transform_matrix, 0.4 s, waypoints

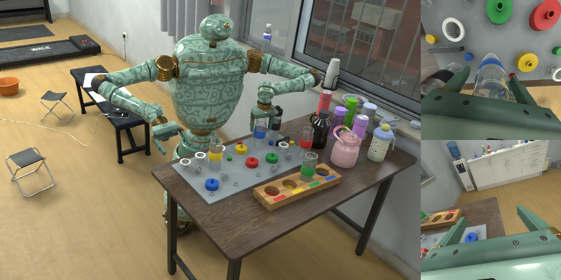R 558 -311 975, 92 25 -30, 26 -97 -1, 110. L 346 194 866, 0 1 -100, -3 -100 -1, 88. Base. Camera 1799 -671 1840, -78 32 -54, 34 94 6
right matrix: 0.289 0.259 0.922 0.558 0.068 -0.966 0.250 -0.311 0.955 -0.009 -0.297 0.975; gripper: 0.110
left matrix: 0.999 -0.035 0.004 0.346 -0.035 -0.999 0.008 0.194 0.004 -0.008 -1.000 0.866; gripper: 0.088
base: 0.000 0.000 0.000

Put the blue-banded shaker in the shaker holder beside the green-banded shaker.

right matrix: 0.288 0.259 0.922 0.558 0.068 -0.966 0.250 -0.311 0.955 -0.009 -0.296 0.975
left matrix: 0.999 -0.034 0.008 0.346 -0.034 -0.999 0.006 0.194 0.008 -0.006 -1.000 0.866; gripper: 0.048
